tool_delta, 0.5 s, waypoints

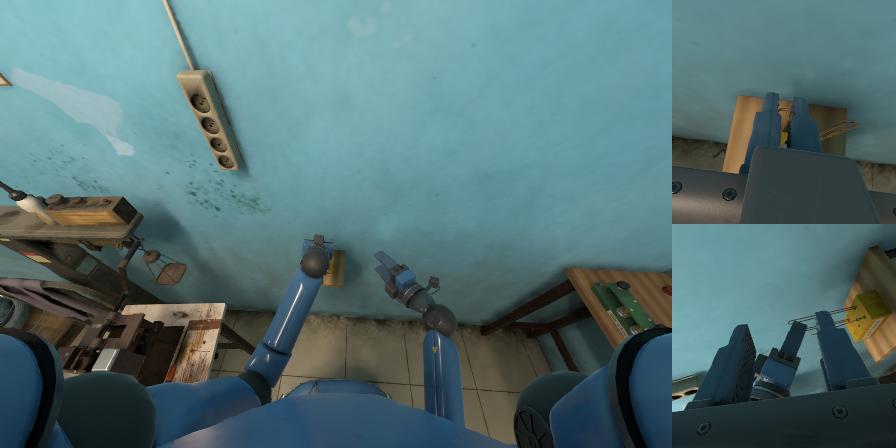R 136 612 354, -47 26 84, 12 97 -23, 50. L -61 672 474, -3 64 77, 99 12 -6, 11. Base. Head 0 50. Camera 907, 0 77 64, 100 0 0

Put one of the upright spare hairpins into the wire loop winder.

R500500500500500500500 L532499470500499500495
